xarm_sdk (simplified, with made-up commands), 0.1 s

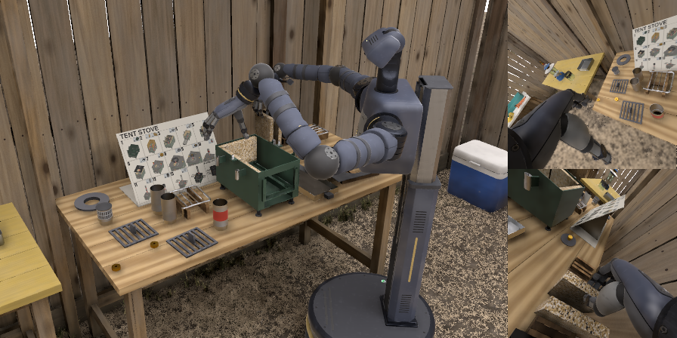R 495 -621 891, -1 0 -100, 77 64 0, 14, tips 15 32 124, 21 62 125, 4 62 124, -12 61 122, -27 60 110. L 567 273 1174, 0 0 -100, -100 0 0, 96, tips 15 12 123, 21 -106 124, 4 -106 125, -13 -107 122, -28 -104 102. Base. Camera 383 1766 1836, 6 -89 -46, -100 -7 1
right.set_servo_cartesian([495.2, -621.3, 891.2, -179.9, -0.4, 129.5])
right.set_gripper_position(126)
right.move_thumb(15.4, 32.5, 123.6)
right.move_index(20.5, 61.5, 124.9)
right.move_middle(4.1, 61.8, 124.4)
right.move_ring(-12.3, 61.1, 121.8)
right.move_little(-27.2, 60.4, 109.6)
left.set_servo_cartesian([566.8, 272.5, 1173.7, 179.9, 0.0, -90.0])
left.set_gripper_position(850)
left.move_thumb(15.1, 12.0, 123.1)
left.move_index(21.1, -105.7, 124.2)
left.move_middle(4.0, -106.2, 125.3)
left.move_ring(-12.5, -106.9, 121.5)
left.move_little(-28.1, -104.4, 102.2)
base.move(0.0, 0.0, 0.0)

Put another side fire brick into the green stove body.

right.set_servo_cartesian([493.8, -609.1, 921.9, -180.0, -0.3, 129.3])
right.set_gripper_position(0)
right.move_thumb(18.4, 58.4, 112.6)
right.move_index(20.5, 45.5, 118.9)
right.move_middle(4.1, 54.8, 121.4)
right.move_ring(-12.3, 56.1, 119.8)
right.move_little(-27.3, 59.4, 109.6)
left.set_servo_cartesian([566.3, 273.3, 1173.9, 180.0, 0.0, -90.0])
